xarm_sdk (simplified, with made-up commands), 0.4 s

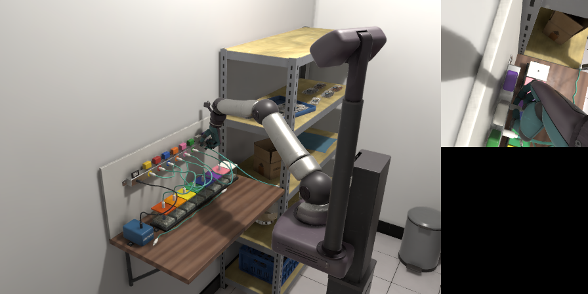R 727 -236 1068, 42 61 -68, -11 -71 -70, 0, tips 13 37 105, 18 56 108, 7 45 62, -10 43 55, -22 42 51. Base. Camera -328 1153 1854, 51 -76 -41, -83 -56 0
arm.set_servo_cartesian([726.6, -235.8, 1068.4, -134.0, -13.3, -21.9])
arm.set_gripper_position(0)
arm.move_thumb(13.2, 36.8, 105.3)
arm.move_index(18.4, 56.5, 108.3)
arm.move_middle(6.6, 45.3, 62.3)
arm.move_ring(-10.1, 43.0, 55.2)
arm.move_little(-22.1, 42.3, 50.7)
base.move(0.0, 0.0, 0.0)

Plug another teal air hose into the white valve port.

arm.set_servo_cartesian([724.6, -234.8, 1071.2, -133.9, -13.6, -21.5])
arm.set_gripper_position(1)
arm.move_thumb(20.6, 56.4, 92.7)
arm.move_index(23.3, 35.8, 93.5)
arm.move_middle(6.6, 44.6, 63.1)
arm.move_ring(-10.7, 42.8, 55.4)
arm.move_little(-21.5, 41.4, 51.4)
base.move(0.3, 0.0, 0.0)
